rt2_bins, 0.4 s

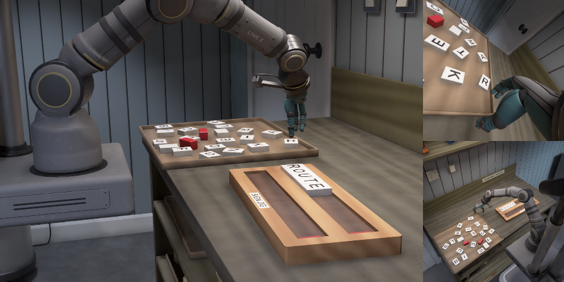R 583 143 69, 0 -1 -100, 55 84 -1, 55, tips 12 5 105, 18 73 105, 3 73 105. Base. Camera 93 -1165 369, 21 95 -23, 98 -22 -3

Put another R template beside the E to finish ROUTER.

0 140 177 117 127 129 167 79 128 128 128 128 128 128 128 128 128 128 128 128
